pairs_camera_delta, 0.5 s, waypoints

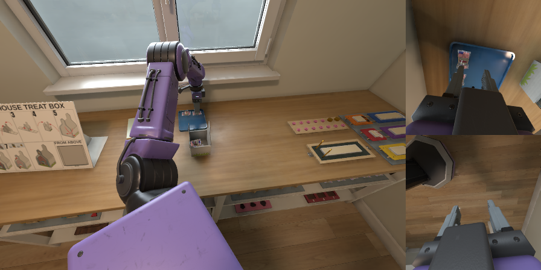R 440 370 213, 0 66 75, 98 -16 14, 60. L -36 -155 860, 0 67 74, 13 74 -66, 41. Base. Head 58 49. Camera 622, 0 -66 -75

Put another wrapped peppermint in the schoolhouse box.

R: position x=+0 y=+0 z=+0 rotation rx=+0.0 ry=+0.0 rz=+0.0 | L: position x=-2 y=-9 z=+24 rotation rx=+0.9 ry=+0.0 rz=-0.2 | head pan=-0.2 tilt=+0.0
